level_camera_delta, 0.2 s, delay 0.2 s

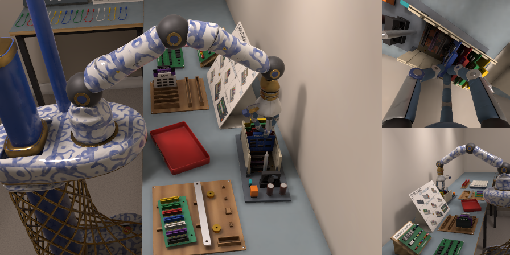R 227 883 1066, -1 100 0, -1 0 100, 6, tips 0 -13 147, 7 7 145, -8 7 144. Base. Camera 1003, -2 63 78, 100 3 0

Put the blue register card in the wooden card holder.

R499428501500500500494t500510495i494492495m505493497
